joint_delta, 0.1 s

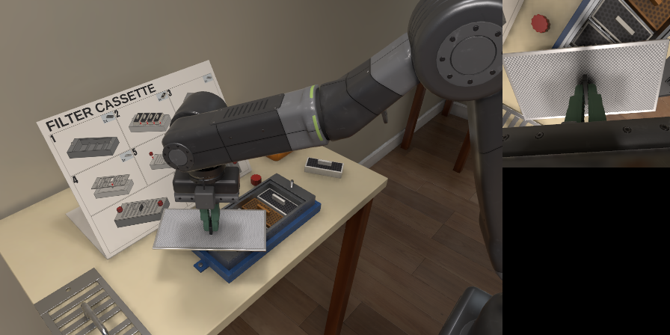R joints -29 40 72 0 69 78, 576 212 955, 0 -1 -100, -76 -65 1, 5. Torso joints 414. Base. Camera 155 560 1496, 54 -59 -60, -74 -67 0

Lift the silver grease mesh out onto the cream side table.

R452534452502511762495 B500500500
